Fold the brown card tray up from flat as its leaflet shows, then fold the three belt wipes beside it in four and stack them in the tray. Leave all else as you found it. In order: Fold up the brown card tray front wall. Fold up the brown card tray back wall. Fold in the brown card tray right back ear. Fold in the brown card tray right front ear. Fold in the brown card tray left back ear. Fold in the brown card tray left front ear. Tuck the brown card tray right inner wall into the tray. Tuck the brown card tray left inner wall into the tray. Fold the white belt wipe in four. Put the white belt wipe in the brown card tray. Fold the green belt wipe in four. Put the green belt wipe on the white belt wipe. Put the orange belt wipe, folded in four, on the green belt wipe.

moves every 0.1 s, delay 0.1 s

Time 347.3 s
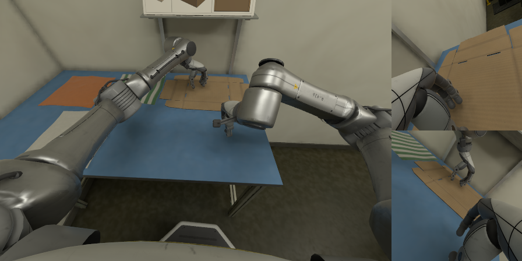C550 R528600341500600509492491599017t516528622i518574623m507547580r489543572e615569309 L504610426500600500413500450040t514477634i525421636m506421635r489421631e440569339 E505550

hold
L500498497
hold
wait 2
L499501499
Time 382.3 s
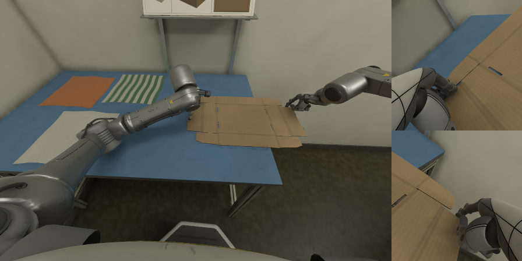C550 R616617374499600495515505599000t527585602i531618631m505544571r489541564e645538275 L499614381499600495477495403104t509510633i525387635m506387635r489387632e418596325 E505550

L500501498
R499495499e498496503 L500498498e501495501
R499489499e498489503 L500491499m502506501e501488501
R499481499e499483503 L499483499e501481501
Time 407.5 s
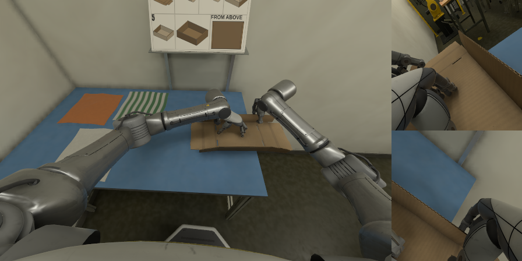C550 R581638387500599484502516599026t515521622i517579623m506547581r489543572e614602290 L546646369496600501400496500104t509510633i525387635m507387636r489387632e446592329 E505550

R499503485505499500500
R500505485505500500500i501493498
R500507485505500500500
R500508486i500494499 Lm498496500
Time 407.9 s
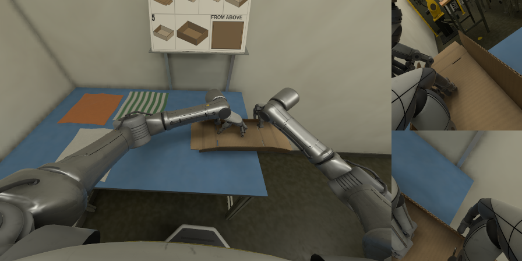C550 R581639382500600492501508600026t515521622i517579623m506547581r489543572e618607282 L546646369496600501400496500104t509510633i525387635m507387635r489387632e446592330 E505550

R500510488501500500500
R500511489i500495499e503504491
R500512489
R500514490i500495500 Lm499497500
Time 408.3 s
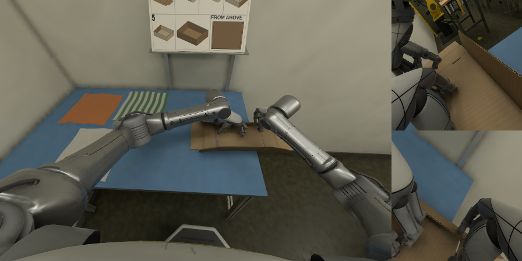C550 R581642378500600495501505600027t515521622i517581622m506547581r489543572e619609278 L546646369496600501400496500104t509510633i525387635m506386635r489387632e446592330 E505550

R500515491
R500515492
Ri501491501
Lm499498501
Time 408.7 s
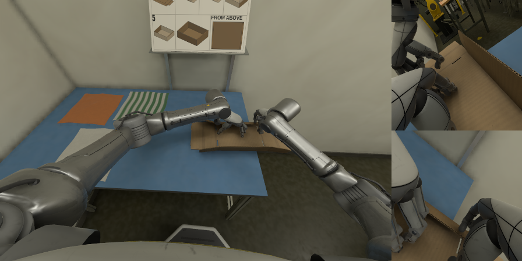C549 R581642378500600496501504600028t515521622i516583622m506547581r489543572e620610276 L546646369496600501400496500104t509510633i525387635m506386635r489387632e447592330 E505550

Ri501489502
hold
R501512495 Lm499498501
R502508497i501488502 Lm499499501
R503503501
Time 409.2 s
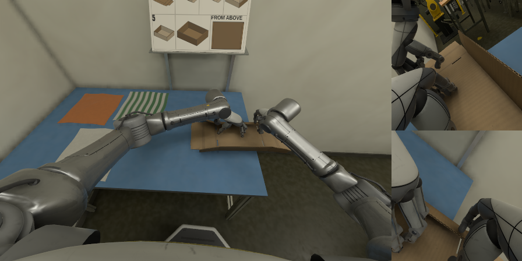C549 R581642378500600496501504600028t515521622i516583623m506547581r489543572e620609277 L546646369496600501400496500104t509510633i525387635m506386635r489387632e447592330 E505550

R503498506
R503495511
R502494515i500494499
R501495518
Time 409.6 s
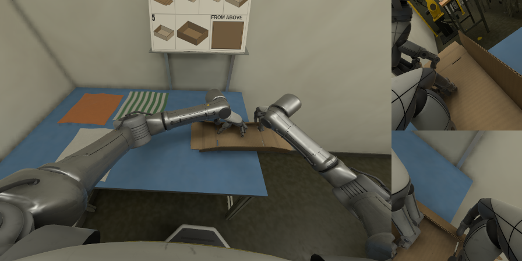C550 R582640381500600494501506600023t515521622i517574625m506547580r489543572e618606282 L546646369496600501400496500104t509510633i525387635m506387635r489387632e446592330 E505550

R500497519i500500499
R499500520i500502499
R499504520i499504499
R500505517i499504499
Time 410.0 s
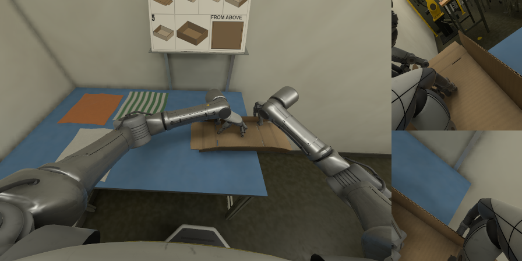C550 R582639390500600492501508600024t515521622i517574624m506547580r489543572e614604289 L546646369496600501400496500104t509510633i525387635m506387635r489387632e446592330 E505550

R500504512i499504500
R500503507i499504500
hold
R499500500
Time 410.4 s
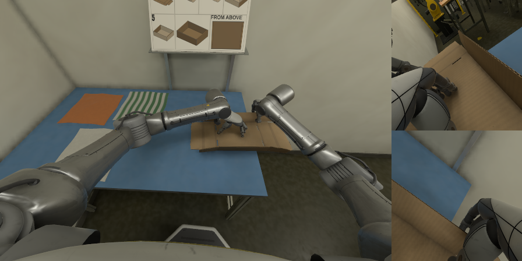C550 R582641394500600492501508600026t515521622i517580623m506547580r489543572e612603291 L546646369496600501400496500104t509510633i525387635m506387635r489387632e446592330 E505550

hold
hold
R506500502499500500500
R513501504498500500500
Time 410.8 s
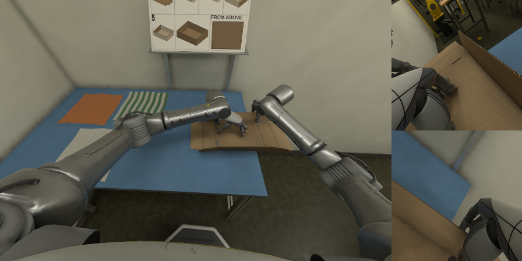C550 R582641394500600493501507600027t515521622i517581623m506547580r489543572e613603291 L546646369496600501400496500104t509510633i525387635m506387635r489387632e446592330 E505550

R521502504497500500500
R526503503497500500500 Lm500498501
R530503503497500500500
R529503502498500500500
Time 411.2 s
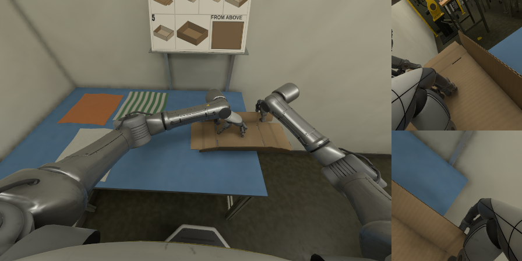C550 R592642396500599488501512599027t515521622i517581623m506547580r489543572e615600292 L546646369496600501400496500104t509510633i525387635m507387635r489387632e446592330 E505550

R522502501499500500500
R515501499499500500500 Lm499498500
R508499496
R504498492
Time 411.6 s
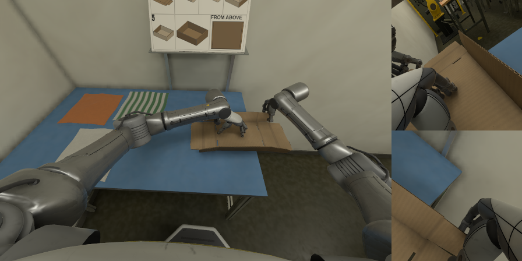C550 R601643396500599486501514599027t515521622i517581623m506547580r489543572e617598291 L546646369496600501400496500104t509510633i525387635m507387635r489387632e446592330 E505550

R503496488
R503495485
R501496484
R499497483 Lm499499501
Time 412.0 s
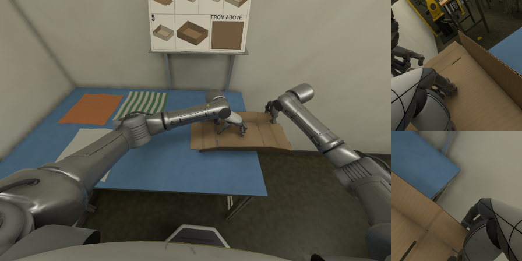C550 R602641391500599486501514599027t515521622i517581623m506547580r489543572e621599286 L546646369496600501400496500104t509510633i525387635m507387635r489387632e446592330 E505550

R498497482
R497498482e508501489
R494499484i500498500e507501491 Lm499499502
R492500484
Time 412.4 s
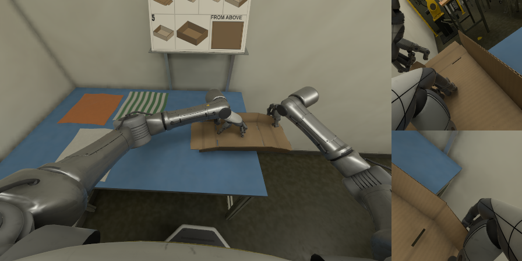C550 R601641384500599487501513599027t515521622i516582623m506547580r489543572e625600280 L546646369496600501400496500104t509510633i525387635m506387635r489387632e446592330 E505550

R491500485
R489499486i500498500 Lm499498501
R487499488
R485499490
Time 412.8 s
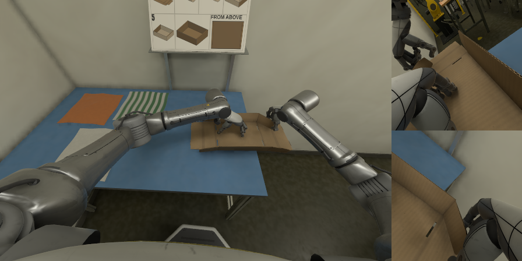C550 R597640378500599486501514599027t515521622i517581624m506547580r489543572e626602277 L546646369496600501400496500104t509510633i525387635m506388636r489387632e446592330 E505550

R484499492
R484498493
R483497496 Lm499498500
R483497498
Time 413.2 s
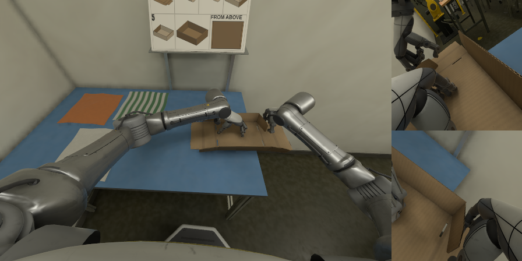C550 R591640375500599486501514599026t515521622i517580624m506547580r489543572e624604276 L546646369496600501400496500104t509510633i525387635m506388636r489387632e446592330 E505550

R482496501
R482496502
R483496504
R484497507
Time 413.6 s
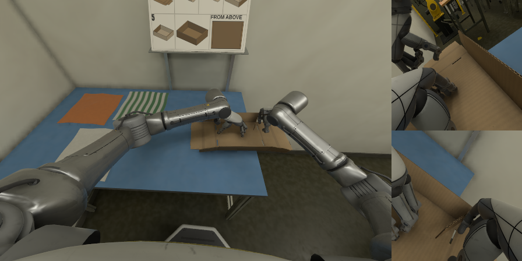C550 R584639375500599486501514599026t515521622i517580623m506547580r489543572e621605280 L546646369496600501400496500104t509510633i525387635m506387635r489387632e446592330 E505550

R484499509i500501500
R485500509
R489499508
R493500505
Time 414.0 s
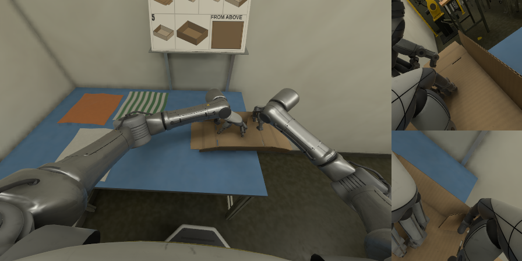C550 R578638379500599486501514599027t515521622i517580623m506547580r489543572e617605285 L546646369496600501400496500104t509510633i525387635m506387635r489387632e446592330 E505550

R496500502
Ri500501500
hold
hold
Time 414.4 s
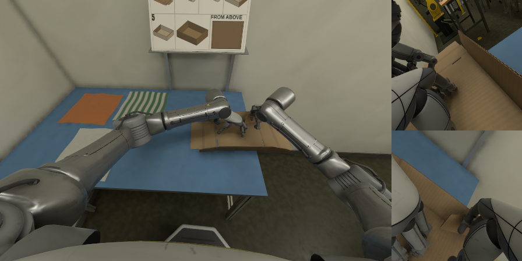C550 R576638380500599486501514599027t515521622i517581623m506547580r489543572e616605285 L546646369496600501400496500104t509510633i525387635m506387635r489387632e446592330 E505550

hold
R504499496 Lm500498501
R508499492
R513499490
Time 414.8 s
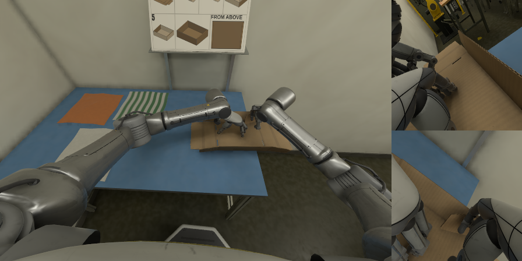C550 R578638379500599486501514599027t515521622i517581623m506547580r489543572e618605283 L546646369496600501400496500104t509510633i525387635m507387635r489387632e446592330 E505550

R518501489
R520502490
R521503493
R521503498
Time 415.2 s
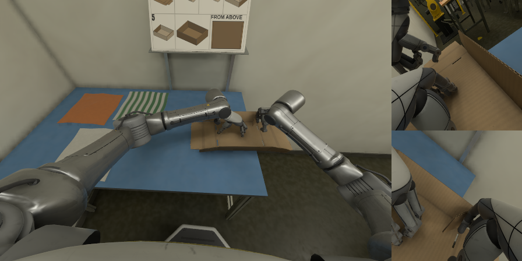C550 R585639375500599486501514599027t515521622i517581623m506547580r489543572e623605278 L546646369496600501400496500104t509510633i525387635m507387635r489387632e446592330 E505550

R522503501 Lm499498501
R521503505
R520501508
R515500508
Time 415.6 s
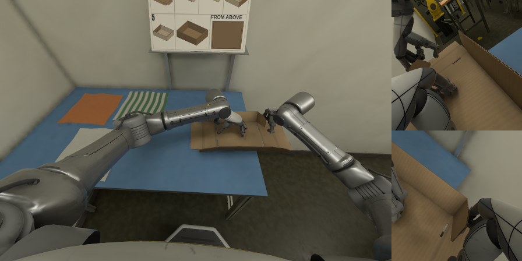C550 R595640376500599486501514599027t515521622i517581623m506547580r489543572e625602277 L546646369496600501400496500104t509510633i525387635m507387635r489387632e446592330 E505550

R510500505
R504499502 Lm499498501
R501499501
hold
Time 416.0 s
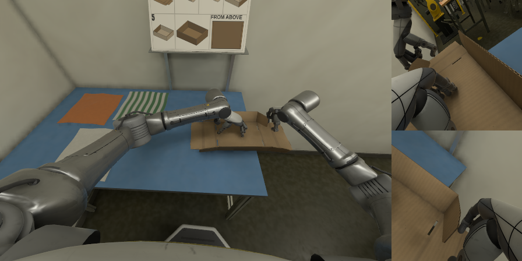C550 R599640378500599486501514599027t515521622i517581623m506547580r489543572e626602277 L546646369496600501400496500104t509510633i525387635m506387635r489387632e446592330 E505550

hold
R500492497t500499500
R501484495
R502477490
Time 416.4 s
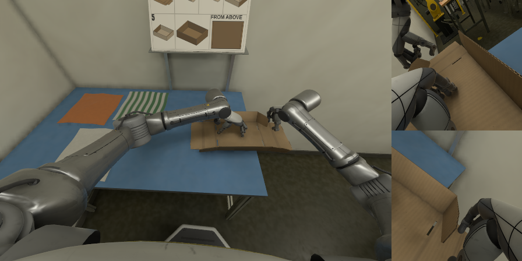C550 R599637377500599486501514599028t515520622i517581623m506547580r489543572e627600277 L546646369496600501400496500104t509510633i525387635m506387635r489387632e446592330 E505550

R502476484
R501484476501500500500
R499495469502500500500
R498500465502500500500
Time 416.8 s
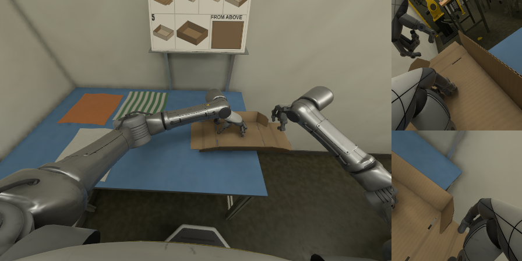C550 R599631368500599489501511599028t515520622i517581623m506547580r489543572e632599269 L546646369496600501400496500104t509510633i525387635m506387635r489387632e446592330 E505550

R498501465502500500500
R497502465502500500500
R497502466502500500500e510500469
R497502466
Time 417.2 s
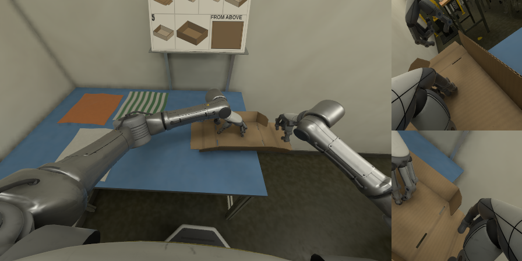C549 R598632353500600493501507600028t515520622i517581623m506547580r489543572e637601255 L546646369496600501400496500104t509510633i525387635m506387636r489387632e446592330 E505550

R498502465502500500500
R497502465502500500500
R497502466502500500500
R497502466502500500500 Lm499498500
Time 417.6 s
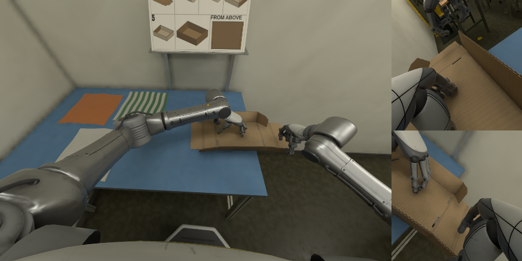C549 R598632339500600497501503600028t515520622i517581623m506547580r489543572e639601240 L546646370496600501400496500104t509510633i525387635m506387636r489387632e446592330 E505550

R497502466502500500500
R498504467
R498509470501500500500
R498519480
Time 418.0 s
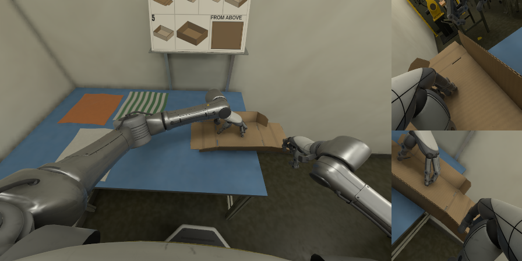C549 R597635325500600500501500600028t515520622i517581623m506547580r489543572e639601224 L546646370496600501400496500104t509510633i525387635m506387635r489387632e446592330 E505550

R498527491
R499525498500500500500
R500518501 Lm500499501
R502509503
